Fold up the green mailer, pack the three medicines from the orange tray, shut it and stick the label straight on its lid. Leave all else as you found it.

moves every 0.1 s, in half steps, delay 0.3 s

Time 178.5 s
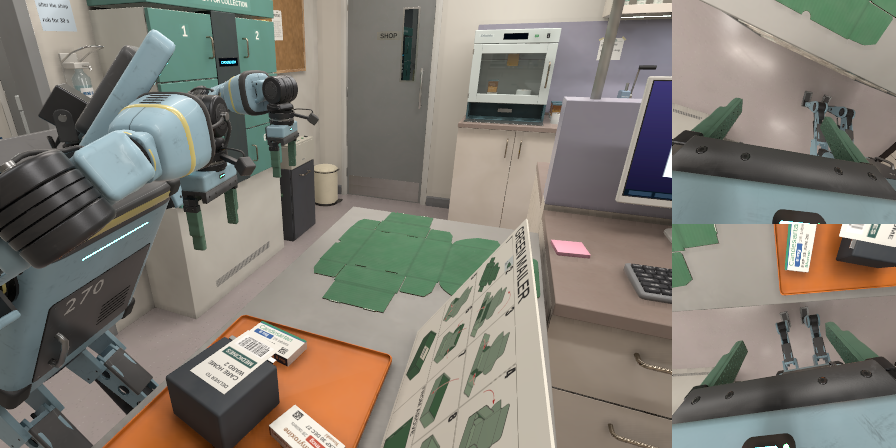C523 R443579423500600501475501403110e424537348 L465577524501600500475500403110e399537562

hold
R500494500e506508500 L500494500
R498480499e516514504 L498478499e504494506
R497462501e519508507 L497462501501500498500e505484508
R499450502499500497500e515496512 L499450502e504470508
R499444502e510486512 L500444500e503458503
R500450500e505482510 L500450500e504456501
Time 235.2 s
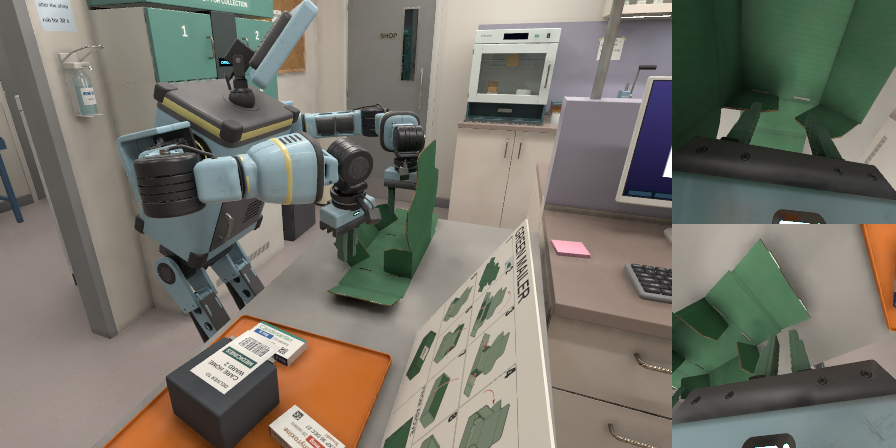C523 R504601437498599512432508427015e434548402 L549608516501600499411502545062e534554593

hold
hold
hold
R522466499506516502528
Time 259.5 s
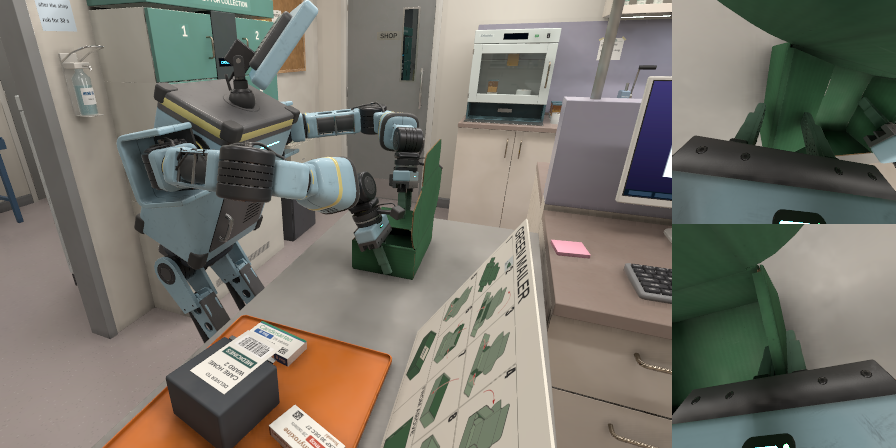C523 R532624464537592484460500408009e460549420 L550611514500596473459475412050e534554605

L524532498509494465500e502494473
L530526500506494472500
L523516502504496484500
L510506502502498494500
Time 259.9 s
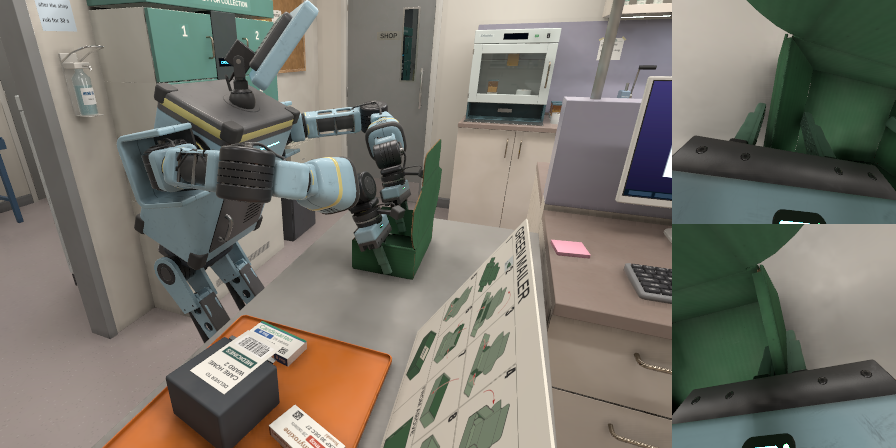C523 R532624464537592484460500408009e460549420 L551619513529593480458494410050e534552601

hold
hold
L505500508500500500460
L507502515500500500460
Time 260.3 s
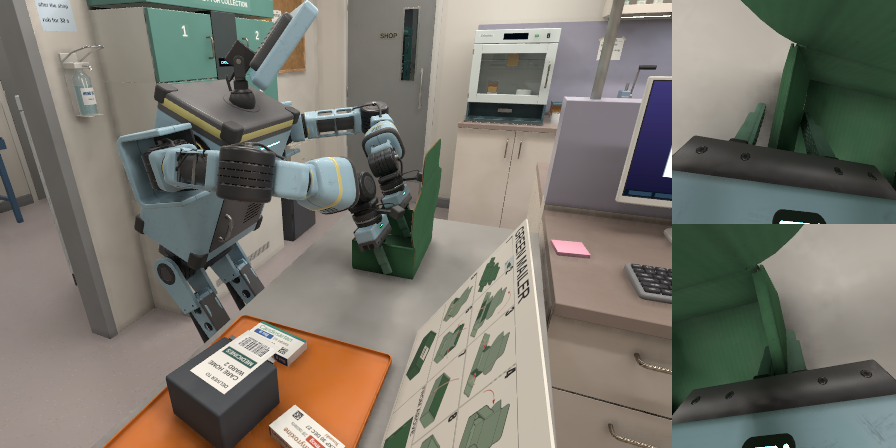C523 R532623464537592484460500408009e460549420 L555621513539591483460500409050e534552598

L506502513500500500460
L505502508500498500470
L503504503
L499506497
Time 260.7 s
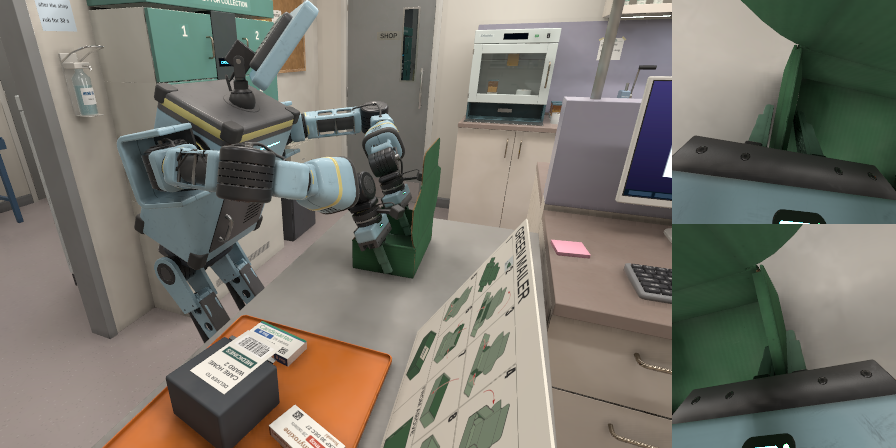C523 R532623465538591485461501408009e460549420 L555621515538591482459499409023e534552599

L499506497
hold
hold
hold
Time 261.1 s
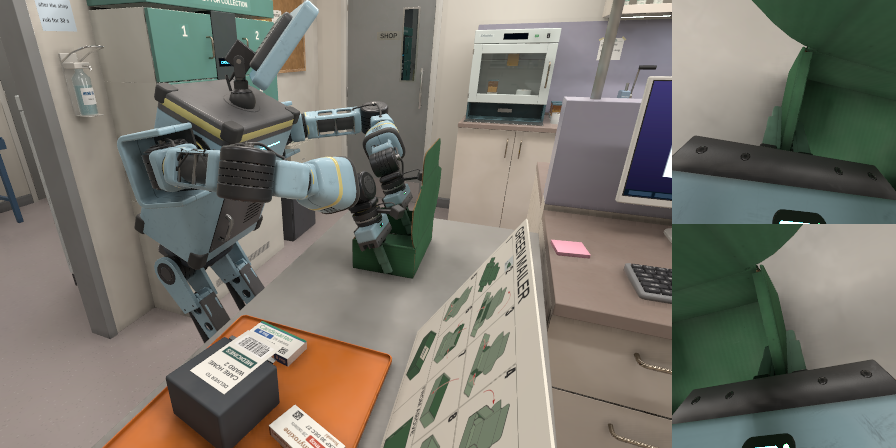C523 R532623465537591484460501408009e461549420 L556622516539591483460500408009e534552600

hold
L499512497
L499520497
L499528497
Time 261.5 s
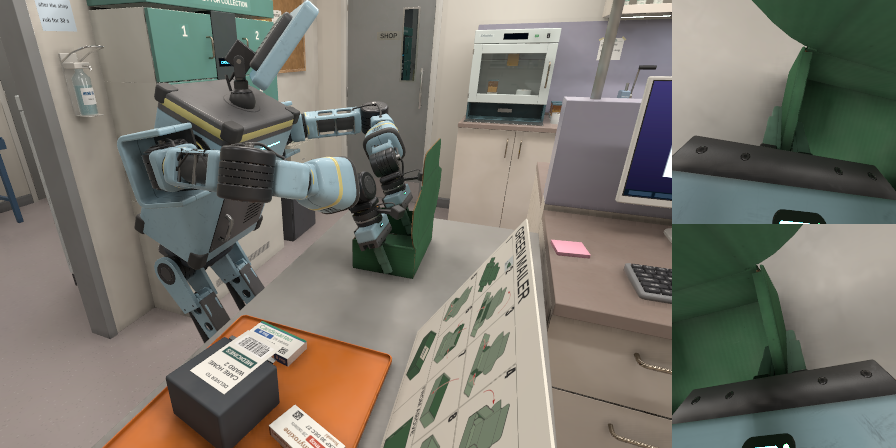C523 R532623465537592485460501408009e461549420 L556622516539591484460501408008e534552599

L499532497498500499500
L498532499
hold
hold
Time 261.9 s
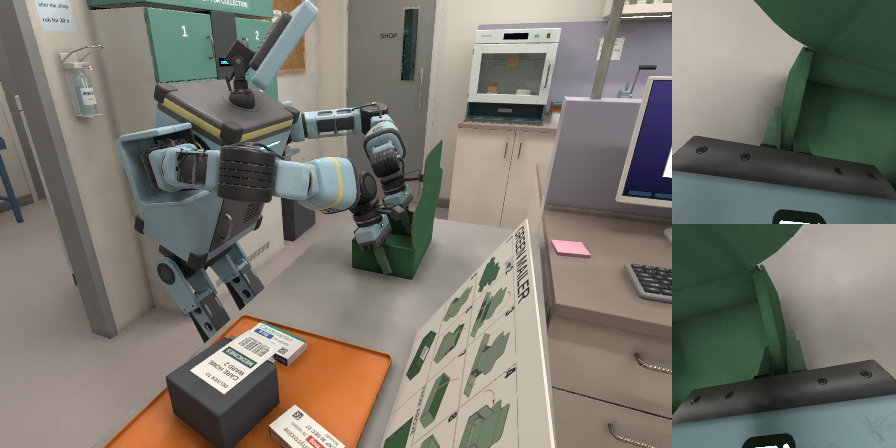C523 R532624465536592485460501409009e461549420 L556622516538591484460500408009e534553599

L498536499500500500505
L498540499
L498542499500500500505
L498546499
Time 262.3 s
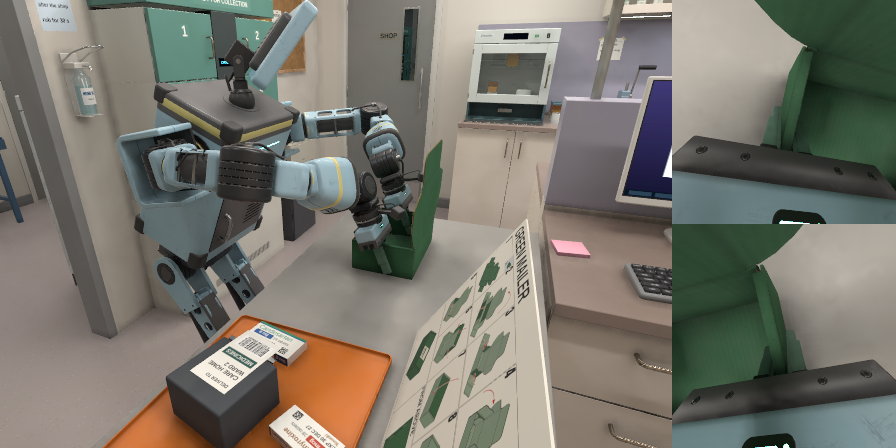C523 R532624465536592485460501409009e461549420 L556622515539591483460500408009e534553599

hold
L498540499498500499505
hold
hold
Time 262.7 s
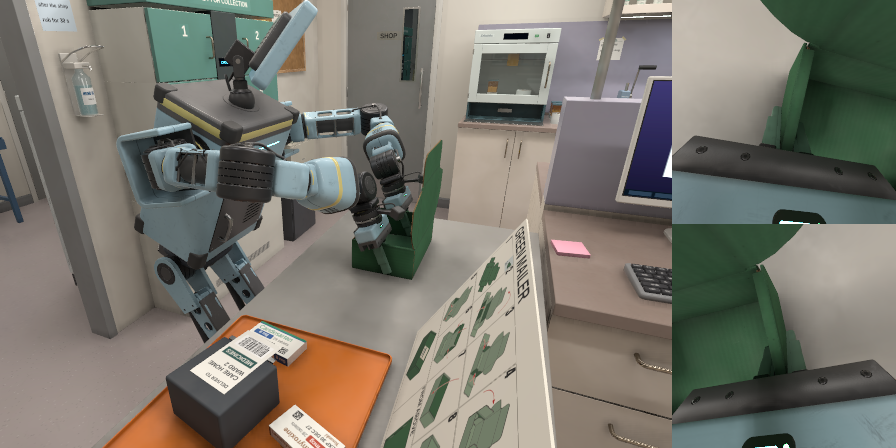C523 R532624465536592485460501409009e461549420 L556623515538591484460501408010e534554599

hold
hold
R506506496495498492521 L498538499499500497521
hold
L500538500
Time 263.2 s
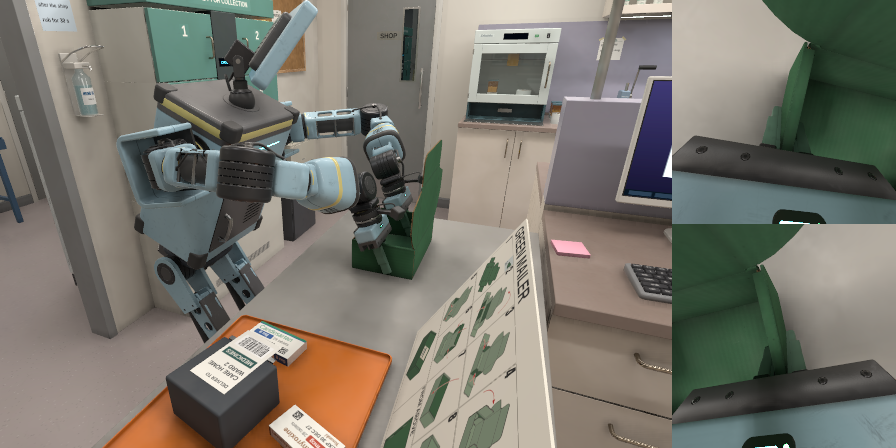C523 R532624465536592485460501409009e461549420 L556624515538591483460500408009e534554599

R503512497497500497500
R501512496
hold
hold
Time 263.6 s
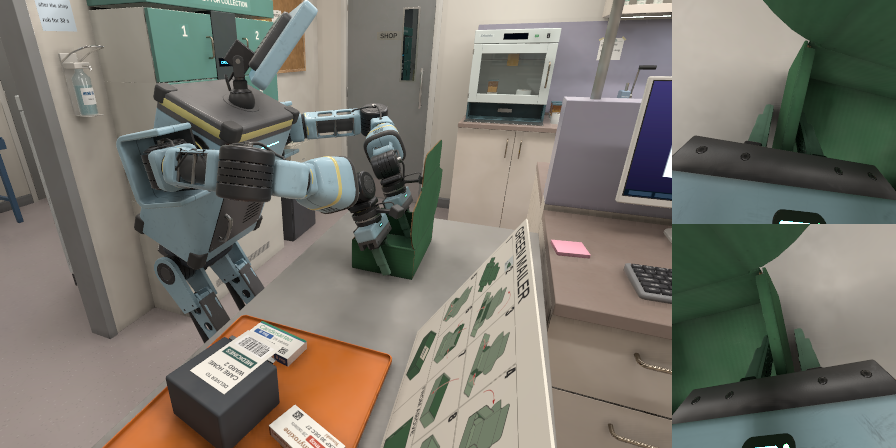C523 R532623464538591484460500408030e461549420 L556624515536592483460499408030e534554599

hold
R503498497 L502510501500500494496e500498500
R501480496 L501480503e498482506
R498444499 L497440503e495462509
R489414507 L492402504
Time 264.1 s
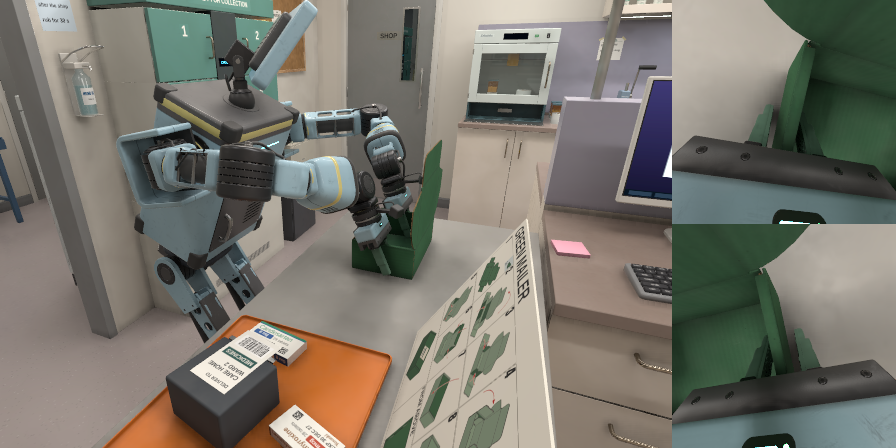C523 R532623464538591483460500408030e461549420 L556624515536592483460499409030e534554599

R486404508501500498500 L486392508
R482408502502502501500 L490398515499506497500
R463430486508510512500e467462486 L504424542495528496500e485474575
R437456468515520523500e455476472 L520450573493550497500e475500623
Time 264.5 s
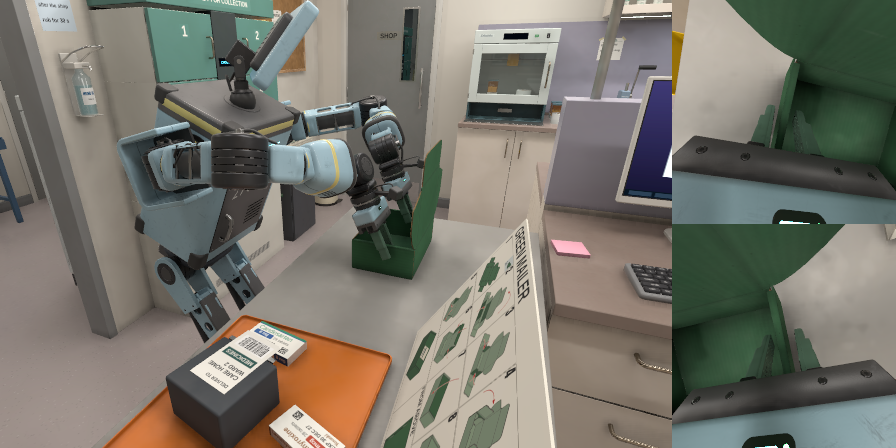C523 R531610464539591483460500408030e458543419 L554609516538591483460500408026e533547601

R420478457519526529500e446490463 L526468591491560497500e463520640
R414492451522530532500 L528476591489562496500e456530629
R414498449522530534500 L529480577489562496500e458532602
R416500450522530534500 L533482561489562496500e467528571
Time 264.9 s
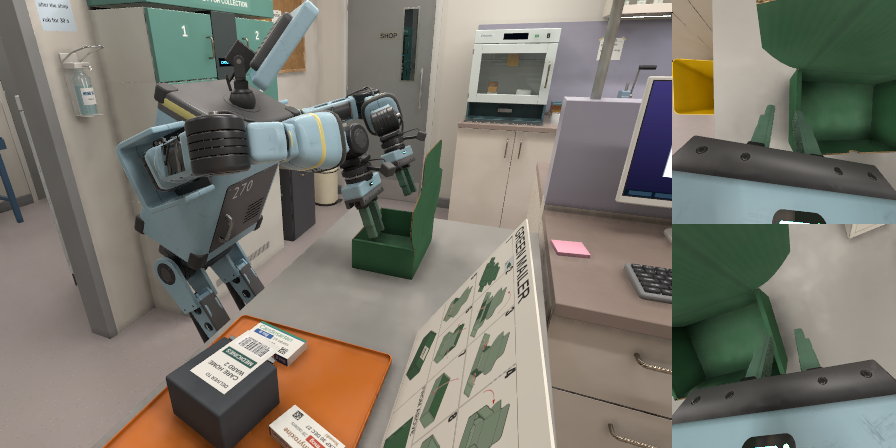C523 R521596460528595486451502413030e451535415 L556594527534589470438498421026e529542617

R434500460518524526500 L537484544491562495500e482532538
R465500479510512514500 L543482529489564494500e502542507
L547484517489566494500e514540484
L552488509489570494500e529530457
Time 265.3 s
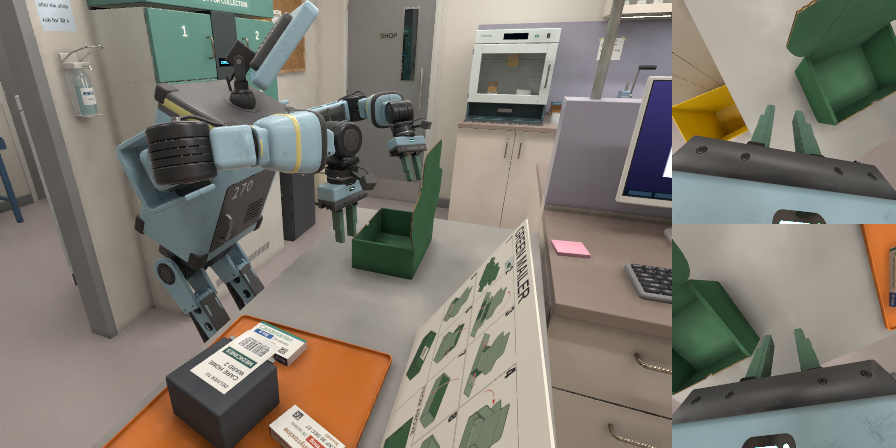C523 R503595449504600498433501425030e439537407 L563590543519585451410495456026e521548639

L553488501489570494500e536516437
L549494499489566494500e539510425
L548484499489558494500
L530492500493540495500
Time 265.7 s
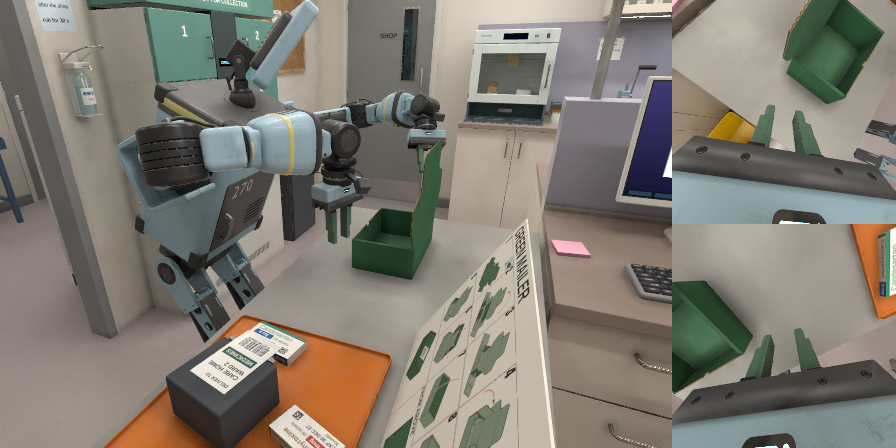C523 R501595448500600500431500427030e435537406 L573586547495581441400497505026e523555637

L513500500
L504502501
L500502500501500498500
L500502500
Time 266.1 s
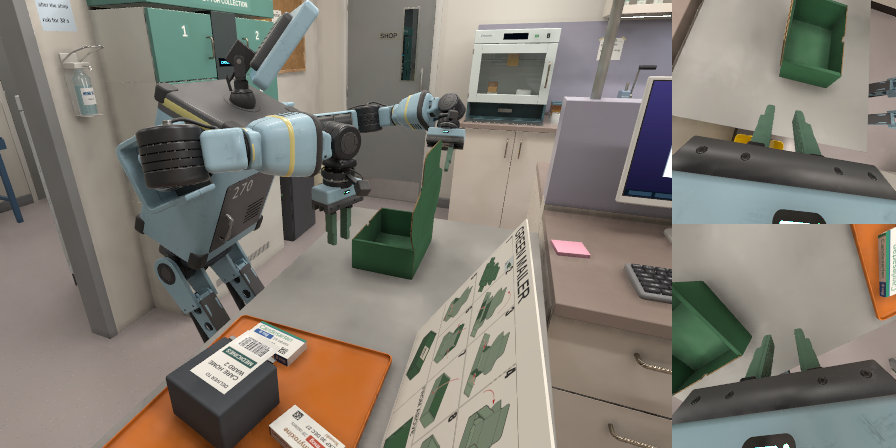C523 R501595448500600500431500427030e436537406 L580584546475577442408501540026e530556621

hold
B500498502
B499494506
B498488512
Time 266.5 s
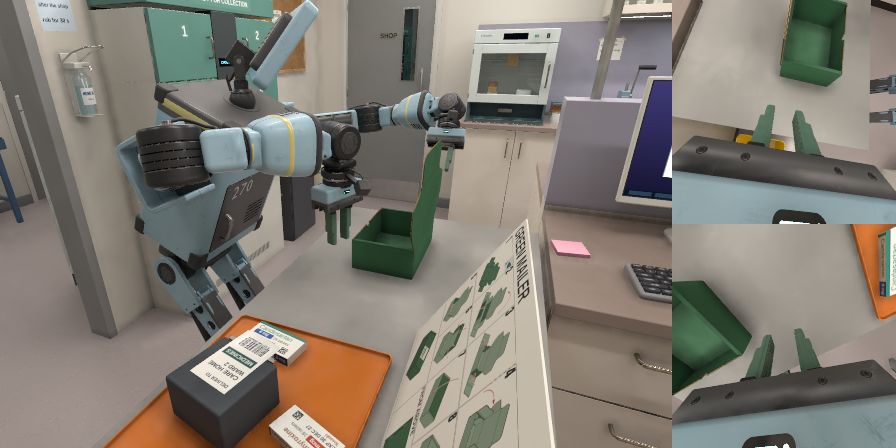C523 R501595448500600500431500427030e436537406 L581584546476578442408502540026e530556620

B497482518
B496477524
B495473528
B495469531
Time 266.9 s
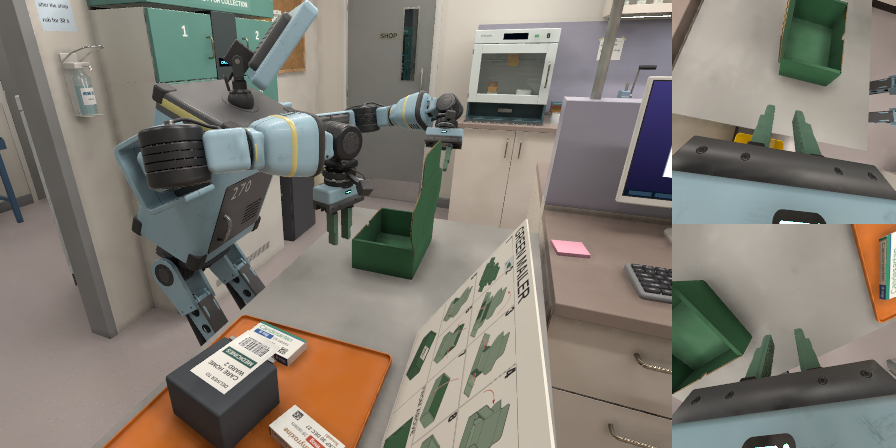C523 R502595448500600500433500426030e437537404 L579584548477578441407502538026e528556620

B495466534
B494465536
B494464538
B494463538
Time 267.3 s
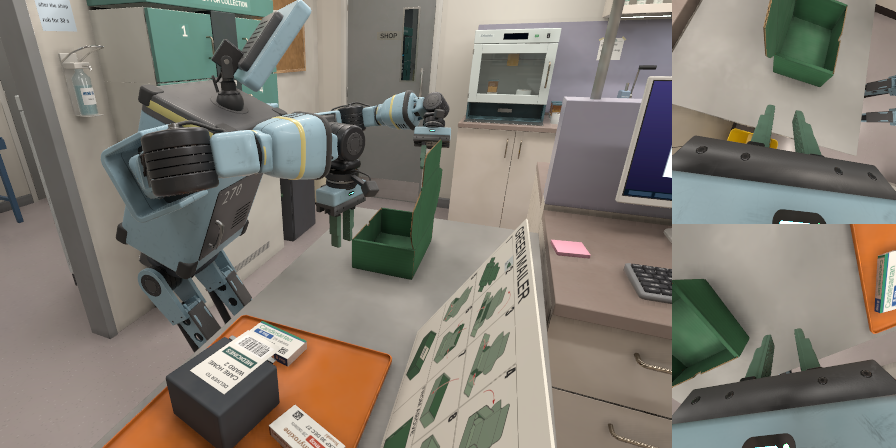C523 R503595445500600500440500420030e442537396 L571584551483578439405502530026e515556619

B494464537
B495466535
B495469532
B496472529
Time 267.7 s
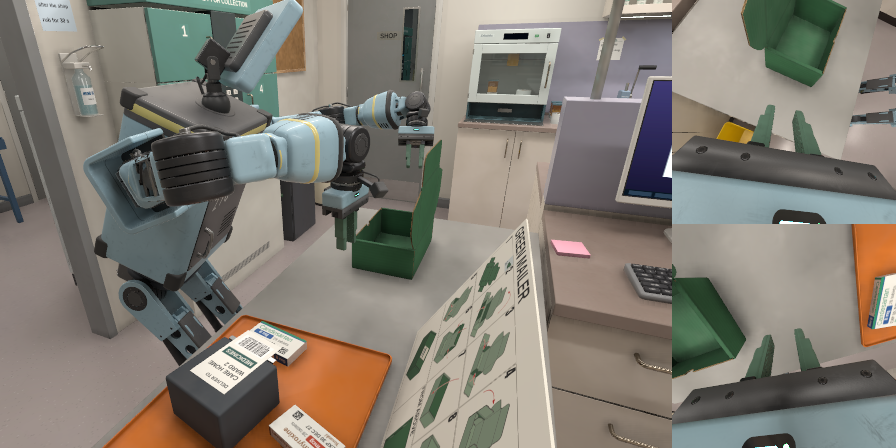C523 R505595442500600500449500414030e450537387 L561584555490578438402502519026e498556617

B496476524
B497481519
B497486514
B498492509
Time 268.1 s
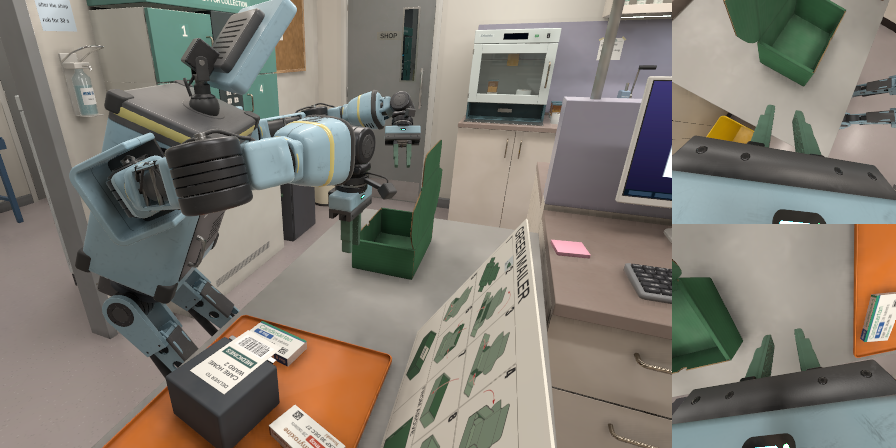C523 R508595439500600500458500409030e459537378 L552584558496578437400502509026e481556612

hold
hold
hold
hold
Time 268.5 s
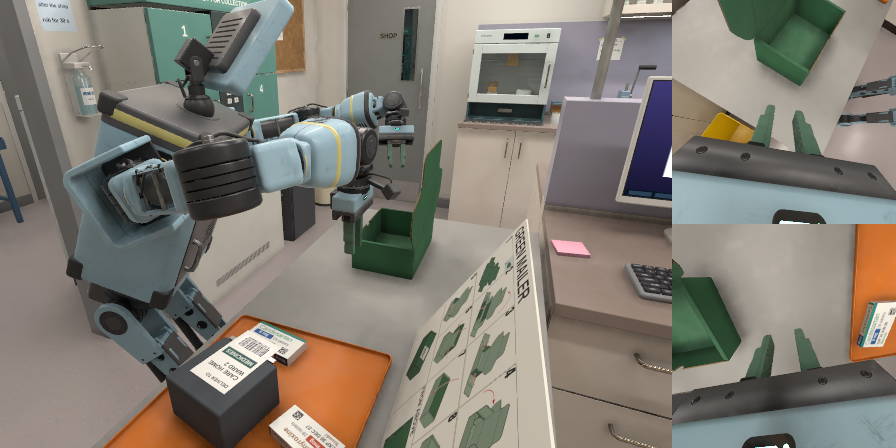C523 R508595438500600500461500408030e462537376 L549584558498578437400502506026e476556610

hold
R466506472500504500540
R433512445500508500540
R419514431500510500535
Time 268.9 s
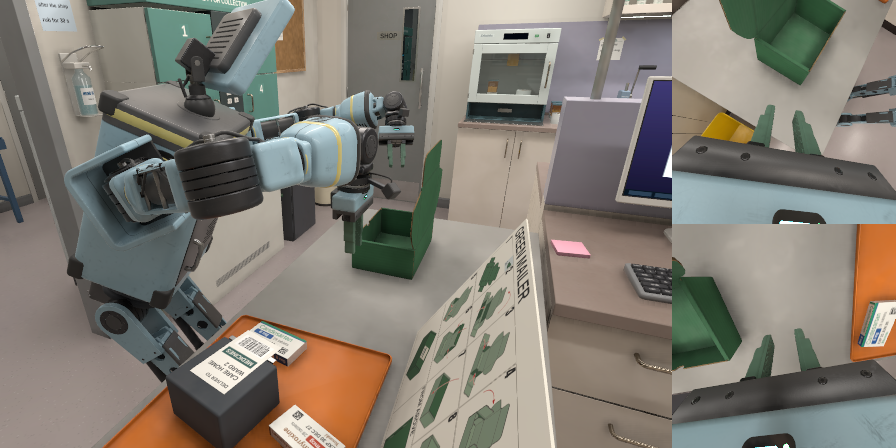C523 R508595438500600500461500408030e462537376 L549584558498578437400502506026e476556610

R420514434500510500500
R419516436499510502500
R419514436499508502500
R419514436502508501500
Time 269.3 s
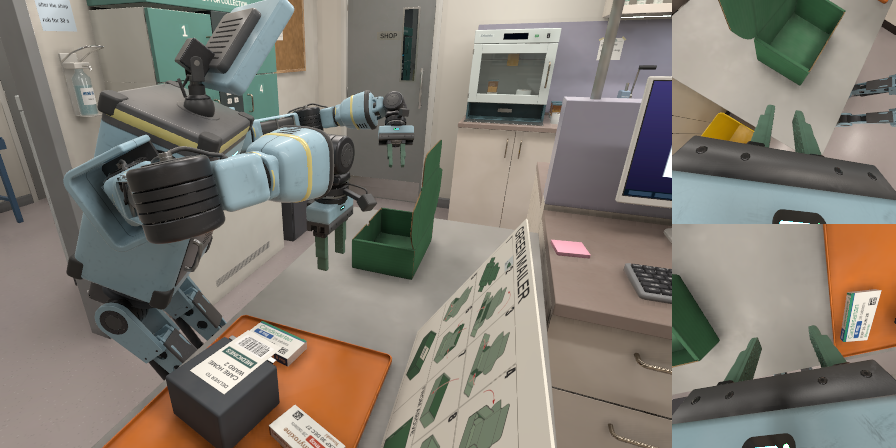C523 R495597427501600500455500410073e451541366 L549584558498578437400502506026e476556610

R420514434500510500500
R420514434499510502500
R426514440499508502500
R454510464499506502500
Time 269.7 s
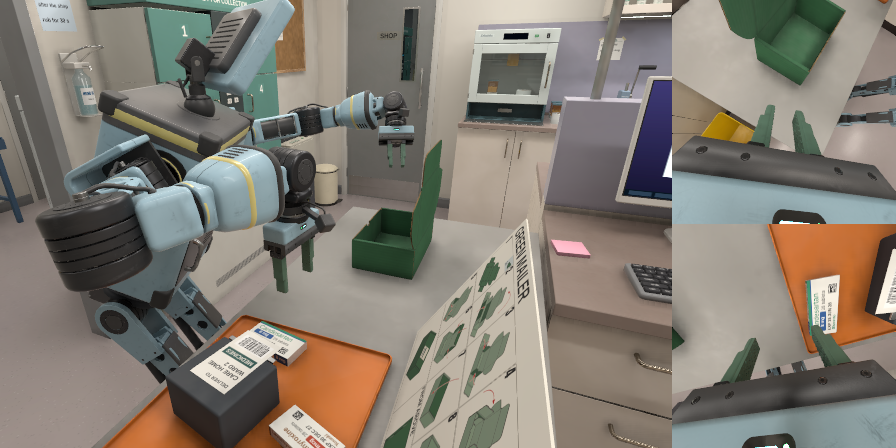C523 R478600413501600501450501414073e431549354 L549584558498578437400502506026e476556610

R484504486
R501500498
hold
R500500500
